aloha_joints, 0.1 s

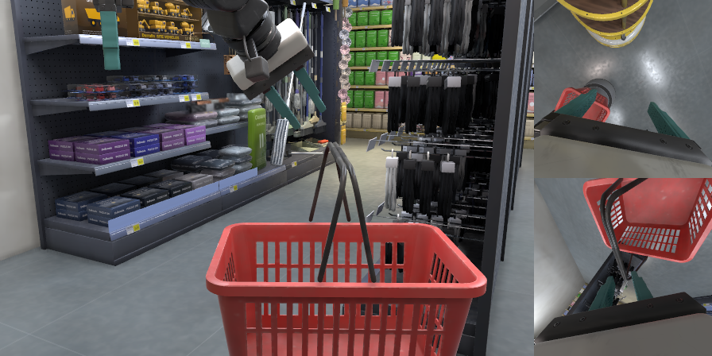R joints 20 56 30 92 -35 -2 -61, 813 -35 876, 61 43 -66, -79 26 -56, 36. L joints -4 20 -10 116 -8 43 0, 522 211 956, 0 0 -100, 0 100 0, 110. Camera 544 -754 943, 27 94 -22, 96 -28 -1
[-0.070, 0.355, -0.182, 2.026, -0.140, 0.754, 0.002, 1.00, 0.341, 0.975, 0.515, 1.605, -0.615, -0.027, -1.067, 0.33]

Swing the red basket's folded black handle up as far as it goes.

[-0.070, 0.354, -0.182, 2.027, -0.141, 0.753, 0.002, 1.00, 0.373, 0.914, 0.536, 1.675, -0.614, -0.027, -1.062, 0.33]
